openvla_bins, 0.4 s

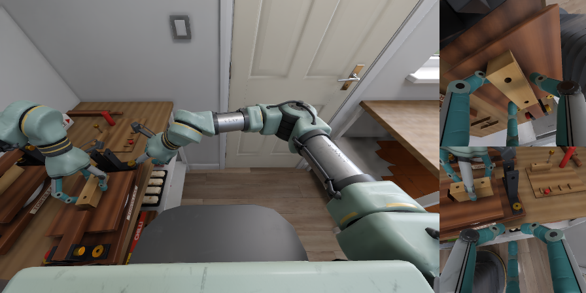R -247 38 508, -71 36 60, 48 -38 79, 32, tips 0 -24 147, 21 12 146, -20 12 147. L -422 137 475, 6 84 54, 99 -11 6, 66, tips 0 41 147, 37 -20 146, -35 -21 146. Base. Camera 552, 0 -64 -77

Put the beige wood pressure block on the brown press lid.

128 128 128 128 128 128 56 128 128 128 128 128 128 128 128 128 128 126 126 128 128 128 128 128 128 128 128 127 129 128 128 128 128 128 128
